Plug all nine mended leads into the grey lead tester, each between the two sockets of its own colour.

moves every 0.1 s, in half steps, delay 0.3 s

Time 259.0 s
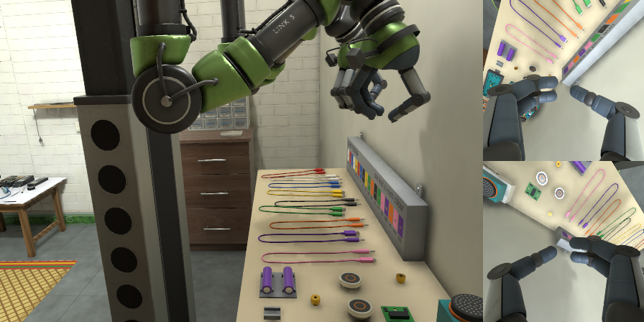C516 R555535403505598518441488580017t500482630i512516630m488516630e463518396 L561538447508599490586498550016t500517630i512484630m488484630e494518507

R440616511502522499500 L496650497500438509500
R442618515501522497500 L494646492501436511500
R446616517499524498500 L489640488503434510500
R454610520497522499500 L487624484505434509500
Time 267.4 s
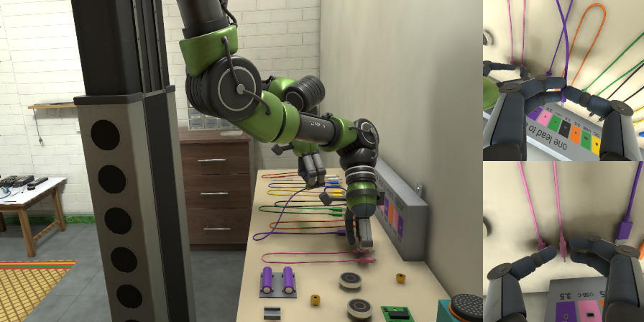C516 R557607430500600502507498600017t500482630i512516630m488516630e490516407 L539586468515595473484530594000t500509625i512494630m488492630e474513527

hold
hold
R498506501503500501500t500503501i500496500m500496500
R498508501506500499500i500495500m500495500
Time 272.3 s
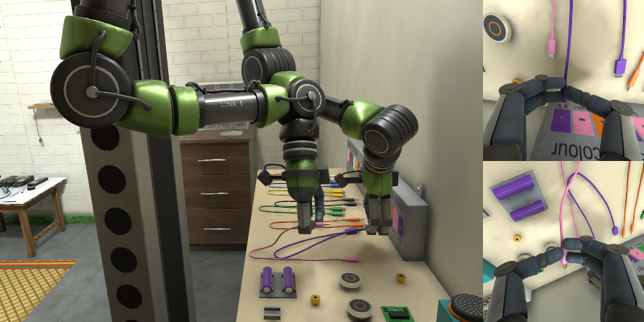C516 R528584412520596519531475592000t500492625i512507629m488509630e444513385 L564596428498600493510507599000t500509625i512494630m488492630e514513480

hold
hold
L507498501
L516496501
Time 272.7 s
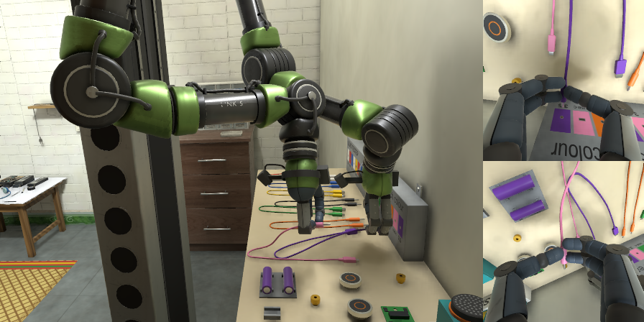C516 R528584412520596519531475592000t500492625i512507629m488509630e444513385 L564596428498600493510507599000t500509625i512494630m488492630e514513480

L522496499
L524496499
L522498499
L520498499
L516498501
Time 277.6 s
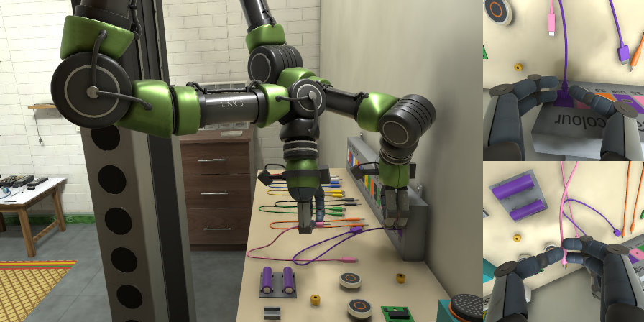C516 R528584412520596519531475592000t500492625i512507629m488509630e444513385 L571592428497600493514507599014t500516630i512485631m488484631e517512478

R503500510500510500500 L476490601486492491500
R504500512500512500500 L479518615491478496500
R506500511500512500500 L483542609499466498500
R505500509502512499500 L485552587506458503500
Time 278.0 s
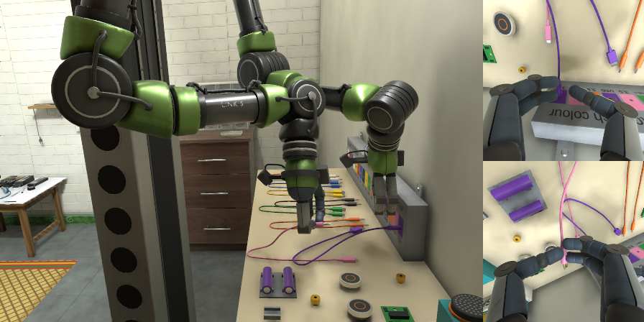C516 R529584412521596519533475591000t500492625i512507629m488509630e444513385 L568586432500599488517512598013t500516630i512486631m488485631e510515488

R504500507502510499500 L486550564510456506500
R503500505500508500500 L488538542511462508500
L492528527510470506500
R500500504500504500500 L494518514507478505500
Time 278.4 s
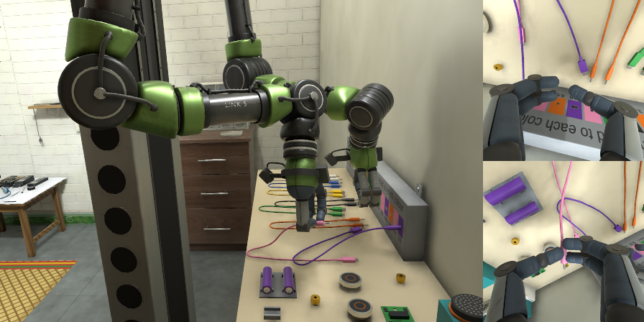C516 R529584414522596518539475589000t500492625i512507629m488509630e446513385 L565591449504599486503514599013t500516630i512486631m488485631e502518499

L496510509
L496504505
R498498501
hold
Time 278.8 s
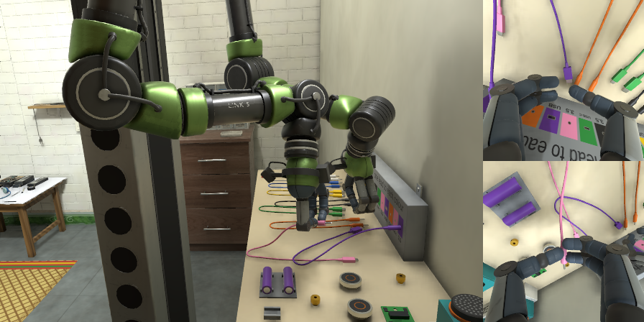C516 R530584414523596517542475587000t500492625i512507629m488509630e447514386 L563596455502600491484509598013t500516630i512486631m488485631e503518498

hold
L497504499503494501500t500504500i500496500m500496500
L496510500505486502500
L493518499508478503500
L492526497510472502500
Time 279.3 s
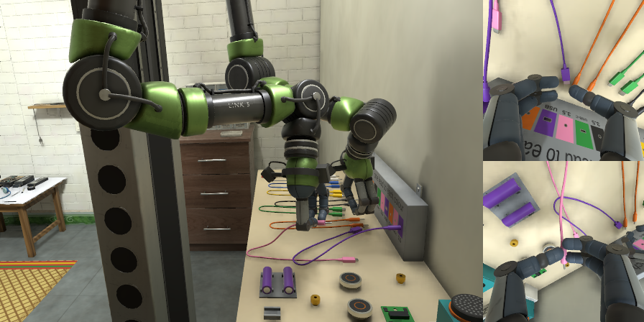C516 R530584414523596517543474587000t500492625i512507629m488509630e447514386 L563597455502600492481508598013t500516630i512486631m488485631e504518498

L490538498511470503500
L490546498511472503500
L493550499508480503500
L496550500
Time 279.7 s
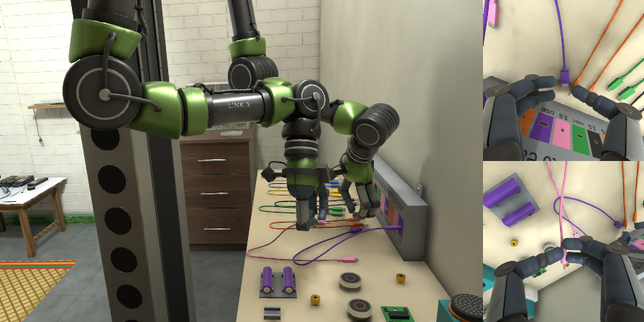C516 R530584414523596517543474587000t500492625i512507629m488509630e447514386 L562599455501600496472504596021t500520630i512482631m488481631e506517496

L496542502
L498532501
hold
hold
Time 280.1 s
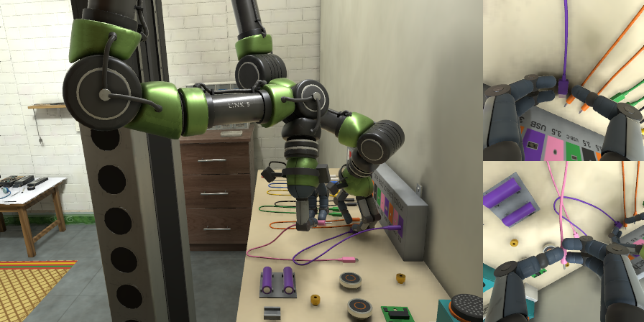C516 R530584414523596517543474587000t500492625i512507629m488509630e447514386 L561607455500600501461499592021t500520630i512482631m488481631e511516491

Lt500500501
hold
Lm500501500
Lt500500502
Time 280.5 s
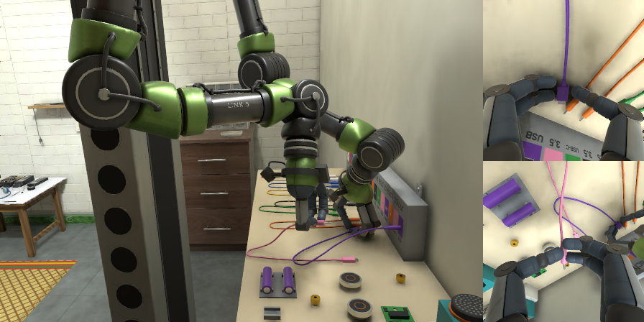C516 R530584414523596517543474587000t500492625i512507629m488509630e447514386 L561610455500600501460499592021t500520628i512482631m488481631e512515490

Lt500497501i500504500m500504500
Li500505500m500505500
Lt500496501m500505500
Lt500497501i500505500m500505500
Lt500497501i500504500m500505500
Lt500502501i500504500m500499500
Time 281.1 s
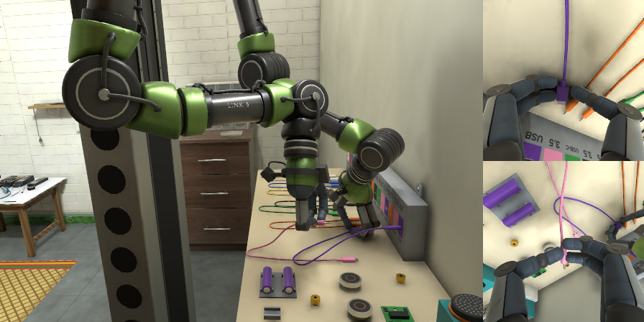C516 R530584414523596517543474587000t500492625i512507629m488509630e447514386 L561610455500600501460499592017t500518628i512484630m488484630e512515490

Li500504500
Li500504500
Lt500502502i500504501
Lt500499501i500499500m500501500
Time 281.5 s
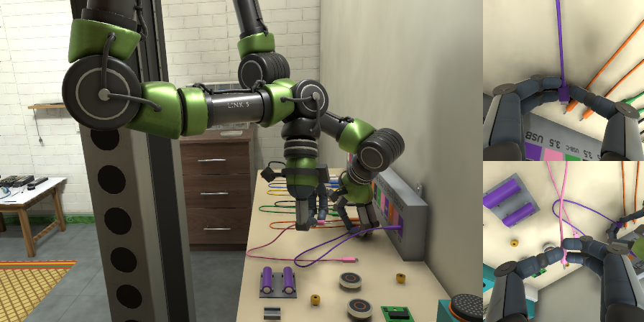C516 R530584414523596517543474587000t500492625i512507629m488509630e447514386 L561610455500600501460499592011t500516628i512489630m488487630e512515490

Lt500496499i500501499m500504499
Lt500494498i500504498m500506498
Li500504498m500505498
hold
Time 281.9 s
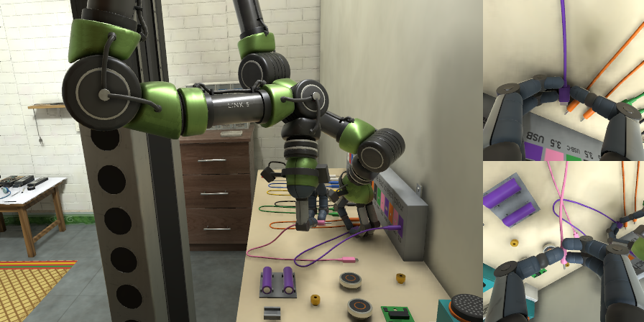C516 R530584414523596517543474587000t500492625i512507629m488509630e447514386 L562610454500600501460499592011t500517628i512492630m488486630e512515490

Li500504498
hold
hold
L496500502
L498496501
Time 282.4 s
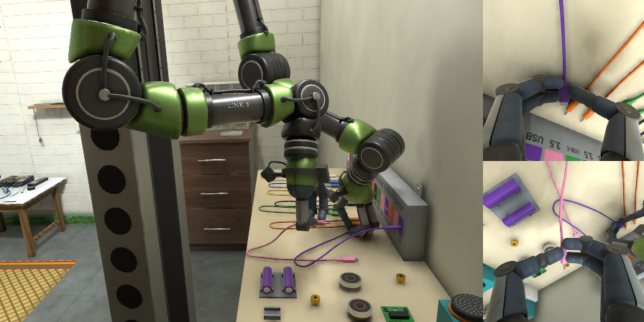C516 R530584414523596517543474587000t500492625i512507629m488509630e447514386 L561610455500600501460499592009t500516627i512491629m488488629e512515490

L498488501
L498480501
L498470501
L496466502
L496470502496510497500
L498474501491522496500
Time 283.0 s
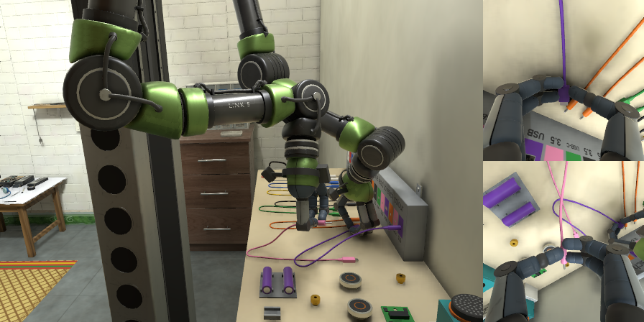C516 R530584414523596517543474587000t500492625i512507629m488509630e447514386 L562609454500600501460499592009t500515627i512491629m488488630e512516490

L499474503487538493500
L500470504486550491500
L504458503487556493500
L510448502491558496500
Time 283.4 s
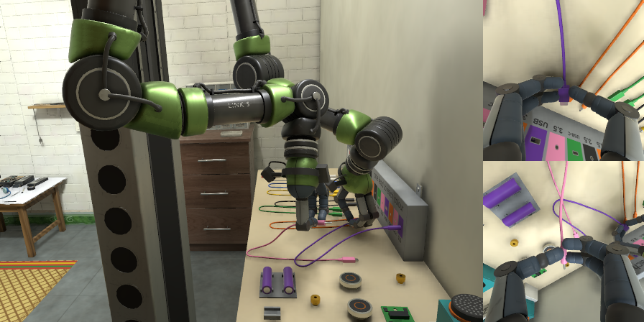C516 R530584414523596517543474587000t500492625i512507629m488509630e447514386 L561604454501600498466502594009t500515627i512491629m488488630e509516493

L515450499496552500500
L519462497501544502500
L518480495504534503500
L514494497504524503500
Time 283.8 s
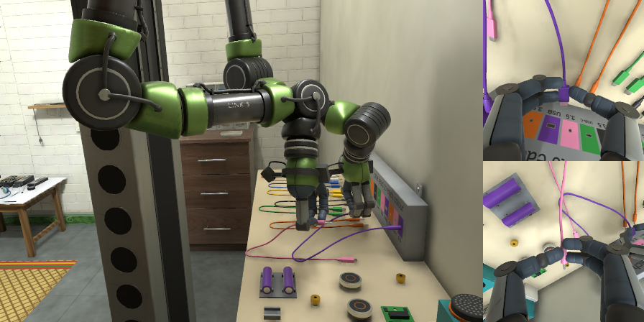C516 R530584414523596517543474587000t500492625i512507629m488509630e447514386 L562598455502600491495509599009t500515627i512491629m488488630e502518499

L512504498504516503500
L511506499
L509506500
L507504501
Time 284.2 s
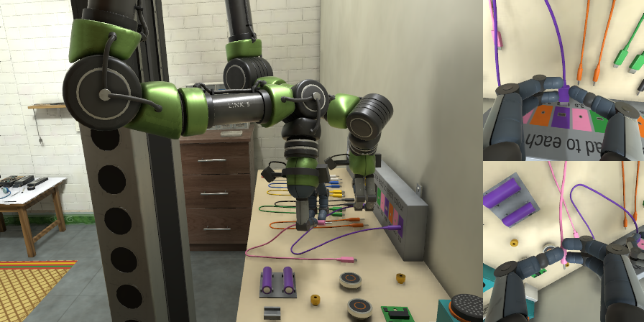C516 R530584414523596517543474587000t500492625i512507629m488509630e447514386 L565595454499600492513508599009t500515627i512491629m488488630e502518499

L506504499
hold
hold
hold
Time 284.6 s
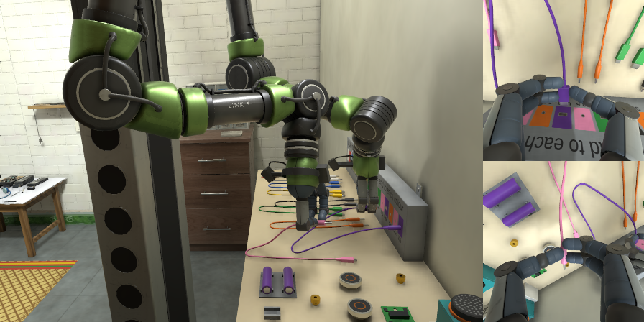C516 R530584414523596517543474587000t500492625i512507629m488509630e447514386 L567596454498600493515507599009t500515627i512491629m488488630e504517497

hold
L507498501504500498500
L513498500508500498500
L520498496511500499500
L522500495511500499500
L520500496
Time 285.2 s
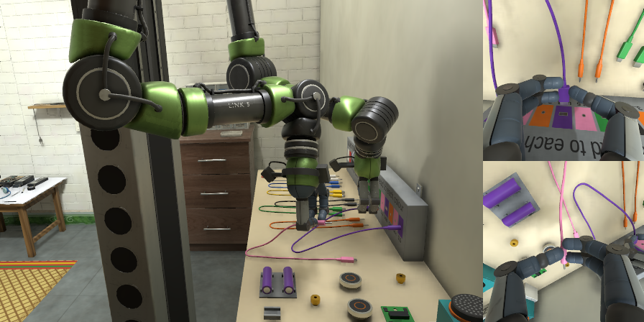C516 R530584414523596517543474587000t500492625i512507629m488509630e447514386 L568596454499600494515507599009t500515627i512491629m488488630e505517497

L518500500
L513498500
L509498500
hold
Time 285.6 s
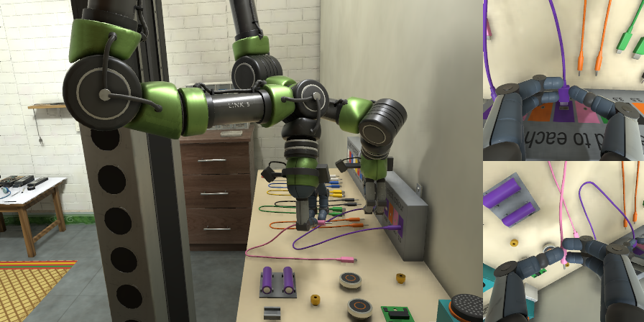C516 R530584414523596517543474587000t500492625i512507629m488509630e447514386 L571596453499600499515501599009t500515627i512491629m488488630e509516493

hold
hold
L505498502t500493497i500506498m500506498
L510498502t500488493i500509495m500510495
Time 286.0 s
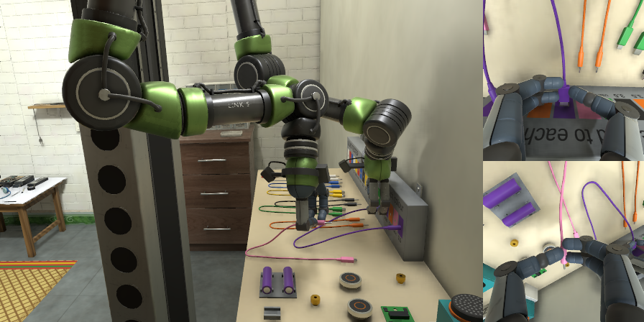C516 R530584414523596517543474587000t500492625i512507629m488509630e447514386 L573596453499600500515501599009t500515627i512491629m488488630e510516492

L513498500t500487492i500511494m500511494
L520498499t500487492m500512494
L525496496
L531496495
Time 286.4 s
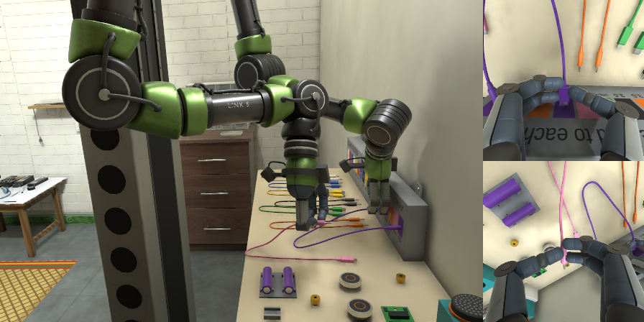C516 R530584414523596517543474587000t500492625i512507629m488509630e447514386 L573596453499600500515500599007t500514627i512492630m488488630e510516492

L537496492
L538496491
L539496493
L529498496
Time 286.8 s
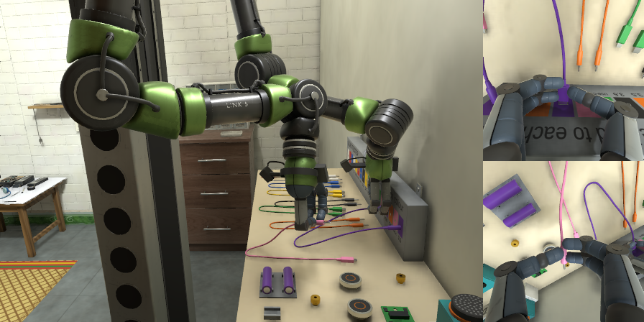C516 R529584414523596517542474587000t500492625i512507629m488509630e447514386 L573596453498600500516500599007t500514627i512492629m488487630e511516491

L526498498
hold
L521500498
L519500497
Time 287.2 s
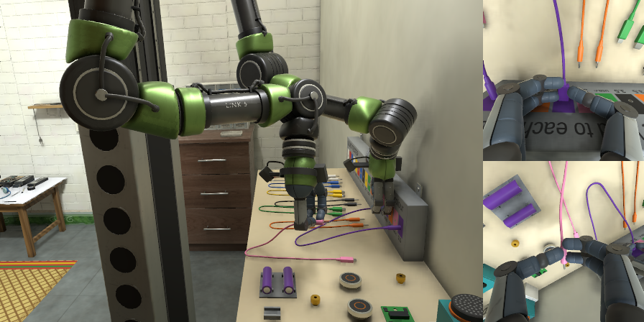C516 R529584414523596517542474587000t500492625i512507629m488509630e447514386 L575596453498600500516500599007t500514627i512492629m488488630e512515490

hold
hold
hold
hold
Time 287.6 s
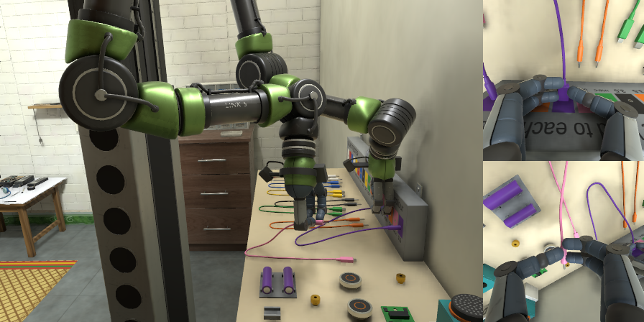C516 R529584414523596517542474587000t500492625i512507629m488509630e447514386 L575596453499600500516500599007t500514627i512492629m488487630e512516491

L519500497t500489494i500509495m500511494
Lt500495498i500502498m500505497
Lt500502502i500494501m500498500
Lt500505502i500491501m500495500
Lt500505502i500490501
Lt500504502i500490502m500497500
Lt500501501i500490503m500498500
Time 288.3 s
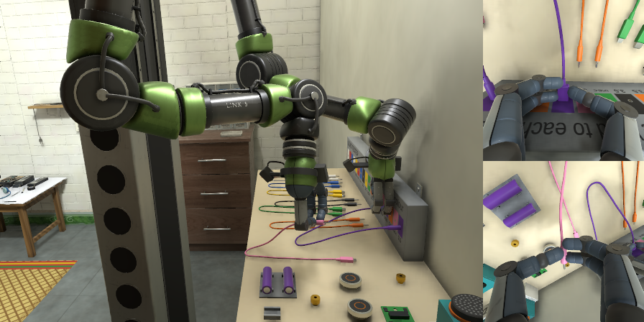C516 R530584414523596517542474587000t500492625i512507629m488509630e447514386 L575596453499600500516500599010t500515628i512490629m488486631e512516491

Li500490503
L511496492i500491504
L500494496i500493503
L490490498i500502500
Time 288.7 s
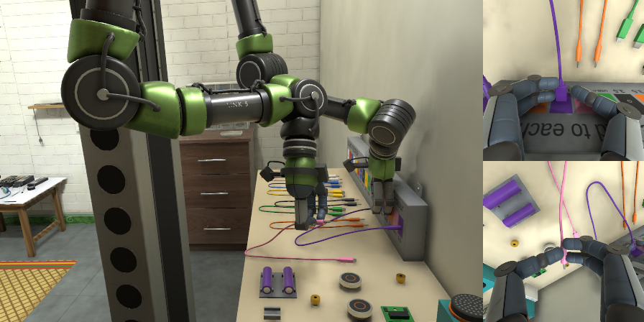C516 R530584415523596517542474587000t500492625i512507629m488509630e447514386 L575596454499600500516500599019t500519630i512484629m488482631e512516491

L487484498i500505499
L487478500
L487472500m500501500
R495500498499502498500 L481464499498502501500
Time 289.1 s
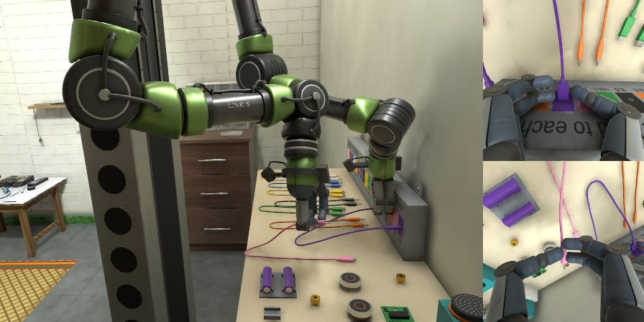C516 R530584414523596517543474587000t500492625i512507629m488509630e447514386 L575595453500600499516501599021t500519630i512478632m488482630e511516492

R491498491501506497500 L474458493495510498500
R485498481503514496500 L463456477491518496500
R477498469506524494500 L452458453486524494500
R469498458508532494500 L437468423484526495500
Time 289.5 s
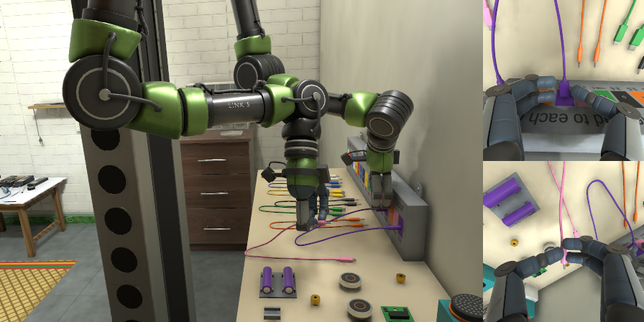C516 R530584414523596517543474587000t500492625i512507629m488509630e447514385 L573591453500600499516501599019t500519630i512482631m488482630e509516493

R461498448509538491500 L424482395486520496500
R460500446509540491500 L417506386491510500500
R464500449507538492500 L419532389499496503500
R470502457505532493500 L429550409505486504500
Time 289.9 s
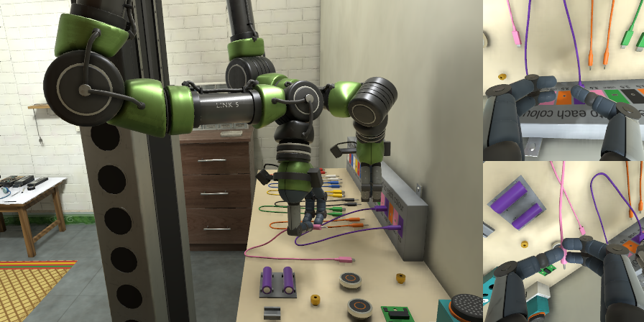C516 R526584408529594517555470578000t500492625i512507629m488509630e439511386 L564585442502600491529508595019t500519630i512482631m488483630e503517496

R477506465503528494500 L440554430509478504500
R484508474502522495500 L453546450510478506500
R489510483501516497500 L468534469509480504500
R493508490502510499500 L480522483506486503500
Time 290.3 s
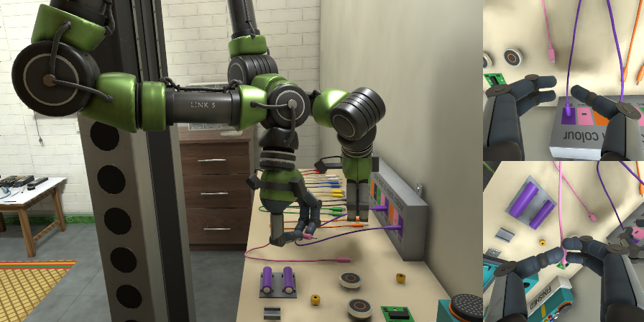C516 R522584401535593514566465567000t500492625i512507629m488509630e432508389 L554590428502600492527508596019t500519630i512482631m488483630e505516490

L489514492
R497502499500502500500
hold
hold
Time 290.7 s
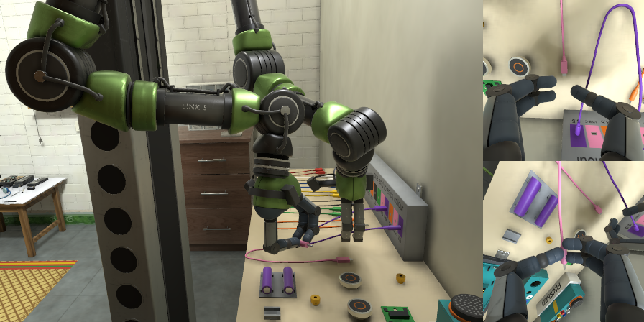C516 R520586398538592512571463560000t500492625i512507629m488509630e429507392 L549596422500600497516503599019t500519630i512482631m488483630e508514480

hold
L493506504502496499500t500496500i500504500m500504500
L486514503503490501500t500494497i500505498m500504498
L479526502504486500500t500497500i500503500m500503500
L474536502504482500500t500493496i500505497m500505498
L477548503504484500500t500487492i500510495m500510495
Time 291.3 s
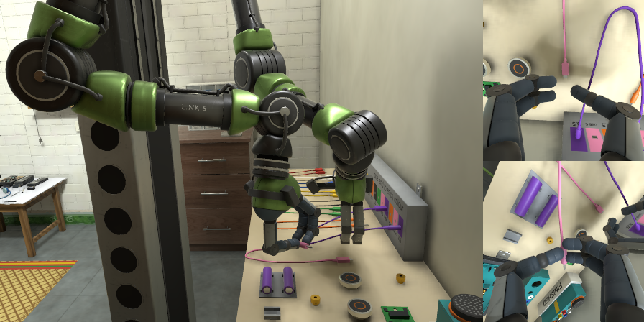C516 R520586398538592512571463560000t500492625i512507629m488509630e429507392 L549596422500600497515503599018t500518630i512483631m488483630e509514479

L481552503t500498500i500502500m500501500
L490550503502494499500t500505504i500497503m500497503
L495544503m500495504
L498534501t500505503
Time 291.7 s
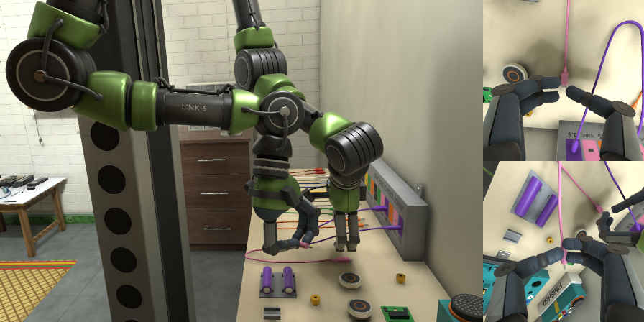C516 R520586398538592512571463560000t500492625i512507629m488509630e429507392 L545601422500600500507500600002t500509626i512490628m488489628e509513477

L498524501
L499514503
hold
Lt500501501
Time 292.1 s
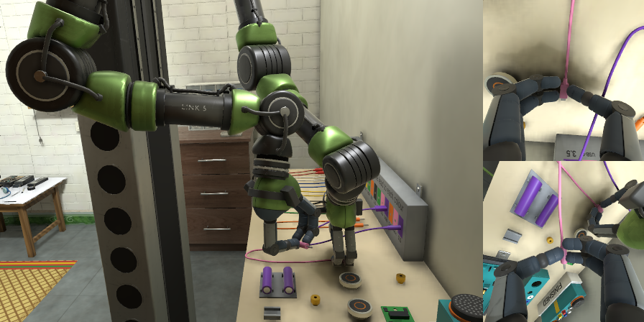C516 R520586398538592512571463560000t500492625i512507629m488509630e429507392 L544609422500600501505499600009t500513629i512487631m488487631e511511472

hold
hold
Li500505500
hold
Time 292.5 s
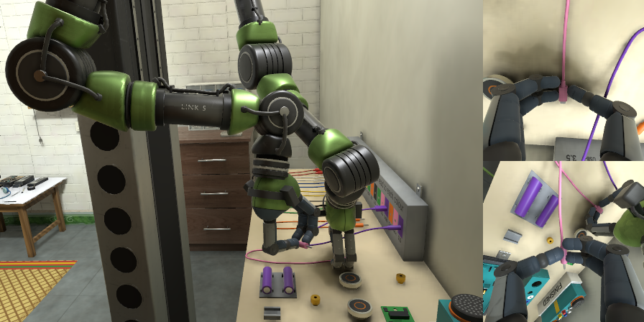C516 R520586398538592512571463560000t500492625i512507629m488509630e429507392 L544610422500600501505499600010t500514628i512487631m488487631e512510471

Li500505500
Li500505500
Lt500493496i500506496m500507496
Lt500484489i500512492m500513492
Lt500478483i500516488m500518489
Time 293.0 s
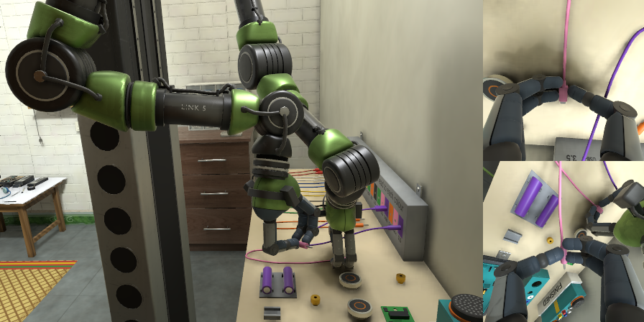C516 R520586398538592512571463560000t500492625i512507629m488509630e429507392 L544610422500600501505499600008t500514628i512491631m488487631e511510471

Lt500480485
Lt500482487i500515490
Lt500485490
Lt500484490
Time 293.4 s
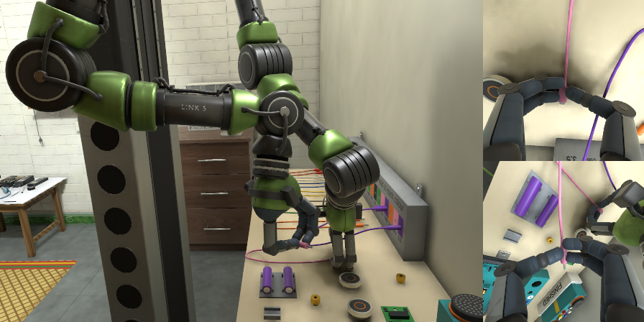C516 R520586398538592512571463560000t500492625i512507629m488509630e429507392 L544610422500600500505500600002t500509624i512493630m488488630e511510471

hold
L497502504
L497496504
L499490503
L499484503
L500476500t500484489i500517488m500519489
L498468501
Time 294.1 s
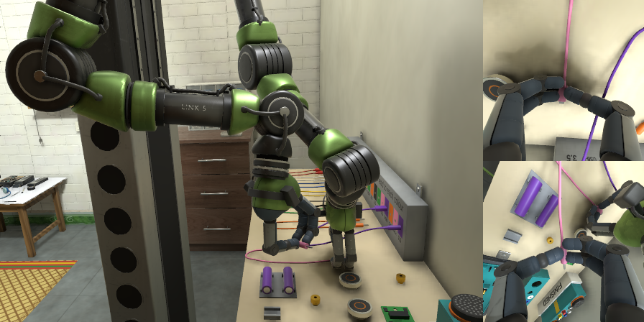C516 R520586398538592512571463560000t500492625i512507629m488509630e429507392 L544610422500600500505500600002t500509624i512492630m488488630e511511472

L497468504
L497472504
L499480503
hold
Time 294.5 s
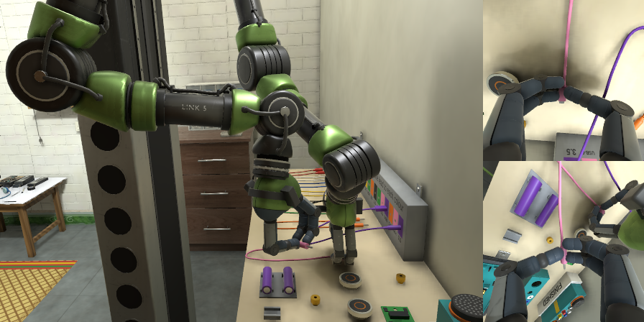C516 R520586398538592512571463560000t500492625i512507629m488509630e429507392 L544607422500600500505500600002t500509625i512492631m488488631e510511474

hold
hold
hold
R499496503500496500500 L501494502498500501500
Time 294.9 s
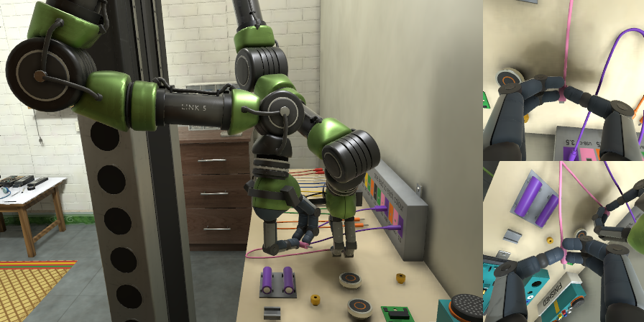C516 R520586398538592512571463560000t500492625i512507629m488509630e429507392 L544603422500600500505500600002t500509625i512492631m488488631e509512476

R499492503498490501500 L505486504494502501500
R499484503497480504500 L511474508488504499500
R502480504496472505500 L515460512484506499500
R506476508494458506500 L525438516479508500500
R514474513490446507500 L534420525477510499500
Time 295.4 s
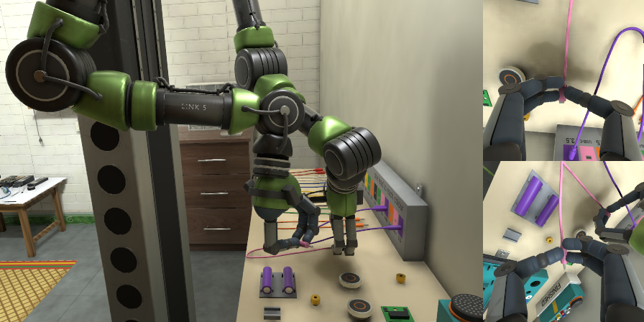C516 R520585398537592513569463562000t500492625i512507629m488509630e429507392 L545602422500600499505501600002t500509625i512492631m488488631e509513476

R525476521486432512500 L550416539478512498500
R535480527482422514500 L563430550484512499500
R544486531478416514500 L567468555494512501500
R549490533477416512500 L564508552502508504500
